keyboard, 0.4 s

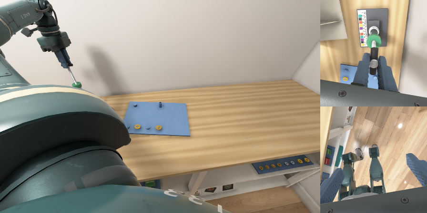R 377 159 19, 0 100 0, 69 0 -72, 110. L -421 256 571, 1 100 -1, 10 1 99, 15. Base. Head 46 42. Camera 555, 0 67 74, 100 0 0

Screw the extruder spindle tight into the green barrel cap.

L> e46 x15
